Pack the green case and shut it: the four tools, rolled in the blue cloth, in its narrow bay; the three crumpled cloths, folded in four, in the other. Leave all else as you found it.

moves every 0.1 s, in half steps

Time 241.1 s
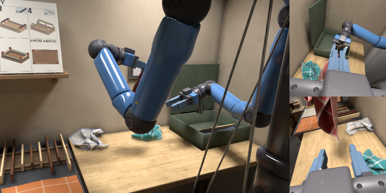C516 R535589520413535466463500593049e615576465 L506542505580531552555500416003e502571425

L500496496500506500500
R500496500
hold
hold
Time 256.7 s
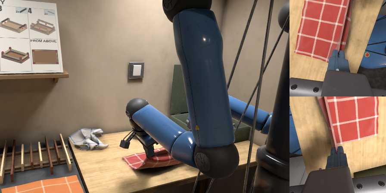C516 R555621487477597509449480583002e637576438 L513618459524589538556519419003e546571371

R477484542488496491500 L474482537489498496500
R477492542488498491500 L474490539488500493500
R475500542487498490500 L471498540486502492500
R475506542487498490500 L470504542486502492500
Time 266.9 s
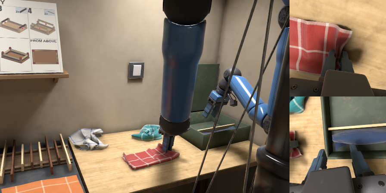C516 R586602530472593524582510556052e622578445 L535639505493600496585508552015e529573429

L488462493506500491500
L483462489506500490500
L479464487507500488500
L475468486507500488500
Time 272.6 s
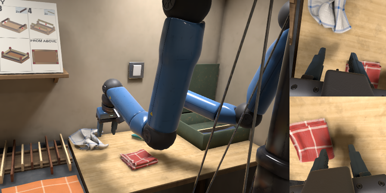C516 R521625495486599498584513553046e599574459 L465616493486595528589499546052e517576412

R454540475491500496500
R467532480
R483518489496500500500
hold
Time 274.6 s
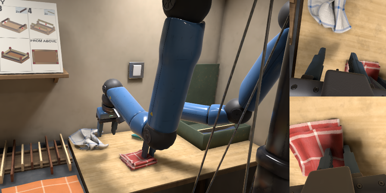C516 R512640490485598491583518552026e592572461 L465616493486595528589499546052e517576412

R495500496497500503500
R493498495497500503493
R494498498499500504500
R494498498499500504494
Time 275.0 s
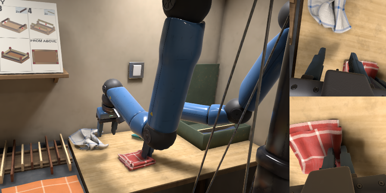C516 R510640489482598489583521552015e592572462 L465616493486595528589499546052e517576412

R495498496498500506500
R493498495496500505500
hold
hold
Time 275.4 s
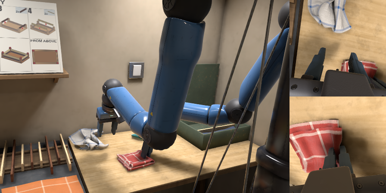C516 R509640488479597487582524551011e592572462 L465616493486595528589499546052e517576412

R500500500500500500494
R500500500500500500494
R500498500500500500495
R500498500502500501495
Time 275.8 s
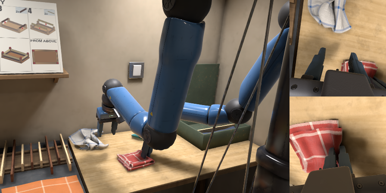C516 R509640489480597487582524551010e592572462 L465616493486595528589499546052e517576412

R500500500502500501495
R501500498
hold
hold
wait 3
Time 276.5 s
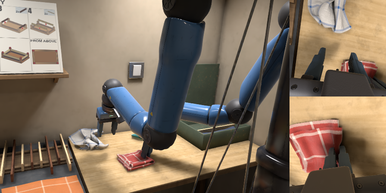C516 R509640488479597488582524552010e593572461 L465616493486595528589499546052e517576412

R501484503501500503500
R502468505502500505500
R505454509504500506500
R506444511505500509500
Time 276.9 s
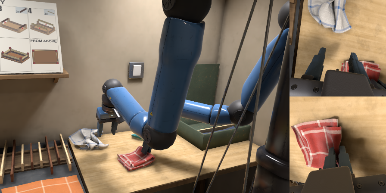C516 R510633490476596489581526552010e595573460 L465616493486595528589499546052e517576412

R509440516505502509500
R510440519503502510500
R510440523503502510500
R513442527504502510500
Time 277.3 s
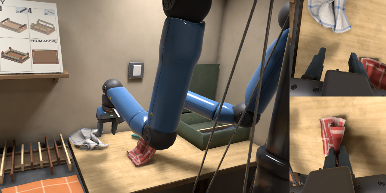C516 R512620494469595493580530552010e600574460 L465616493486595528589499546052e517576412

R515444527504502510500
R516448530504502510500
R517452533505502509500
R519454533505504509500
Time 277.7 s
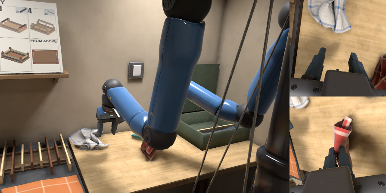C516 R515608501461592497578535552010e602575460 L465616493486595528589499546052e517576412

R521458534505504509500
R524462538503502508500
R525462540503502508500
R526464543504504506500
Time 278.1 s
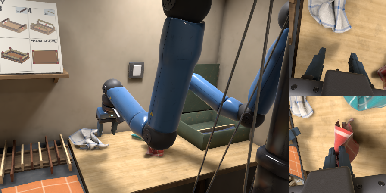C516 R521599509455589501577538551010e605575461 L465616493486595528589499546052e517576412

R530468544504504506500
R533468548504502506500
R535470548506502507500
R533474548506502507500
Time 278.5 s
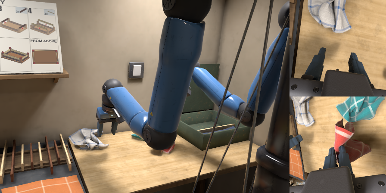C516 R528592519451587505576540551010e606575464 L465616493486595528589499546052e517576412

R529482542502502505500
R522488532500502504500
R513494516501502503500
hold
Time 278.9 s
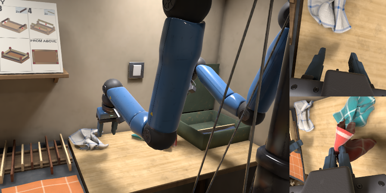C516 R533589526448585506575543550010e607575466 L465616493486595528589499546052e517576412

hold
hold
R500500500
hold
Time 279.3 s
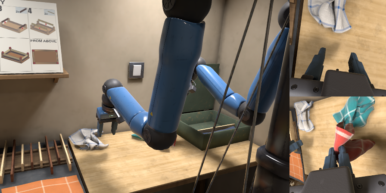C516 R533589526448585507575542550010e607575466 L465616493486595528589499546052e517576412

hold
hold
hold
hold
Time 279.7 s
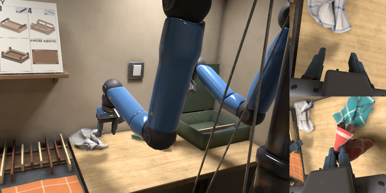C516 R533589526448585507575542550010e607575466 L465616493486595528589499546052e517576412

hold
hold
hold
hold
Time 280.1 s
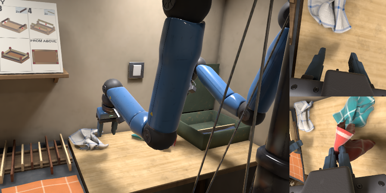C516 R533589526448585507575542550010e607575466 L465616493486595528589499546052e517576412

hold
hold
hold
hold
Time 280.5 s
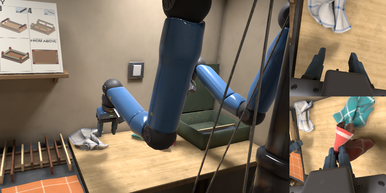C516 R533589526448585507575542550010e607575466 L465616493486595528589499546052e517576412

hold
hold
hold
hold
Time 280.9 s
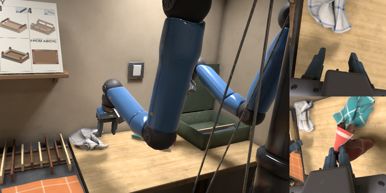C516 R533589526448585507575542550010e607575466 L465616493486595528589499546052e517576412

hold
hold
hold
hold
hold
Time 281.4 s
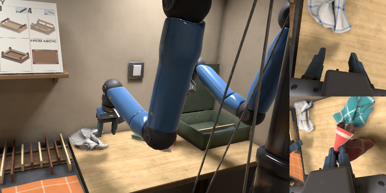C516 R533589526448585507575542550010e607575466 L465616493486595528589499546052e517576412

hold
hold
hold
R501492498507496499500 L502494501504508501500
R501482496513490499500 L508490501508516501500
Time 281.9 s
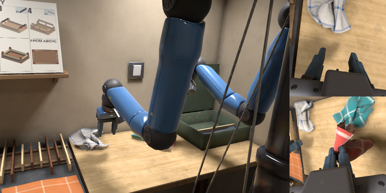C516 R533588526448585508575541552010e607575466 L466616493487595529590499543052e517577411

R505476493518486499500 L513486501512522503500
R507472492520484497500 L516482502516526502500
R506468491523482496500 L518480503516528502500
R505468493523480496500 L518482503516528502500
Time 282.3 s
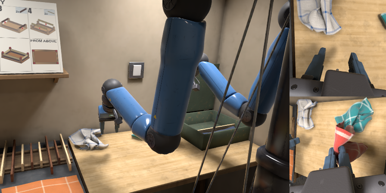C516 R534582525448584515568530567010e607575464 L469612494492591541597497525052e519577407

R504470495523480496500 L518482503516530502500
R503470497525482497500 L519482506516530502500
R504470495524482499500 L519482506516528502500
R504472495524480499500 L522480504516528502500
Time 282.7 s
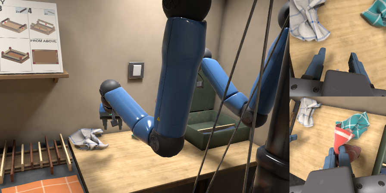C516 R535575524447582523558515580010e608575463 L473608495501585553600497502052e522578403

R503472497522480498500 L523480503517530500500
R503472499520480499500 L522480504517530500500
R500472500516478504500 L522480504515528500500
R501474498510476508500 L524482505517528496500
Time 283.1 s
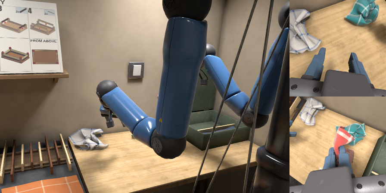C516 R535569523443578526544502590010e608576463 L478604496514577562598499480052e522578402

R501474496504474510500 L526480506516528493500
R501474496502472512500 L526478506514528491500
R501474496501472513500 L528480505515528489500
R501474496499472513500 L528480505515528489500
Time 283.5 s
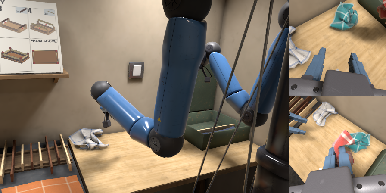C516 R535563523432572515524503597010e609575466 L484599497533568566591497459052e520578404

R501474496500472511500 L528478505515528489500
R501476496502472512500 L528478505515528489503
R503476497501472513500 L530480506513528488500
R505474498499472513500 L530478506513528488500
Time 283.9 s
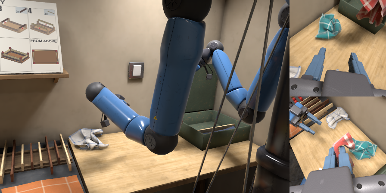C516 R536558522424565499501503600010e609574471 L491594498552557564579495439052e517577407

R506476496499472513500 L530478506515528489500
R506478496501472513500 L531478504515528489500
R505478498502472512500 L531478504514528491500
R507478499500474511500 L530478506514528491500
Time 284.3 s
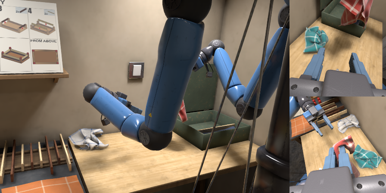C516 R537553521420557482479502598009e608572477 L497590499569545556564497423055e513576411

R507484499500478511500 L526482506512522492500
R504488500501484507500 L520488504509516493500
R503492499500492504500 L511492500
L503496499501504498500
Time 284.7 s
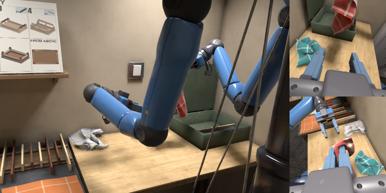C516 R538550521420553472467500594009e608570481 L502587500578537550554500416055e511575414

hold
hold
hold
L500500500
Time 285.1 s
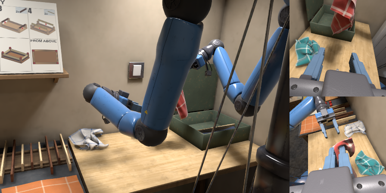C516 R538550521420552472467500594009e608571481 L502587500579537549553500415055e510575414

hold
hold
hold
hold
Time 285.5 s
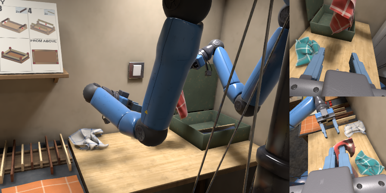C516 R538550521420553472467500594009e608571481 L502587500579537549553500415055e510575414

hold
hold
hold
hold
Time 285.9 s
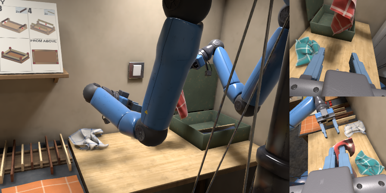C516 R538550521420553472467500594009e608571481 L502587500579537549553500415055e510575414

hold
hold
hold
hold
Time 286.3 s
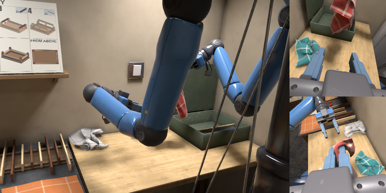C516 R538550521420553472467500594009e608571481 L502587500579537549553500415055e510575414

hold
hold
hold
hold
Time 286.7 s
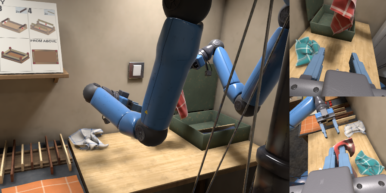C516 R538550521420553472467500594009e608571481 L502587500579537549553500415055e510575414

hold
hold
hold
R494496498 L510502502505500493500
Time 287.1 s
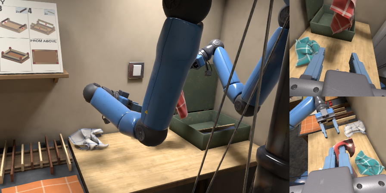C516 R538550521420553472467500594009e608571481 L502587500579537549553500415055e510575414

R486490497 L519506506510500487495
R480486496 L527510507513500479500
R477484497 L535512510515500474491
R475482497 L537512510517500473500
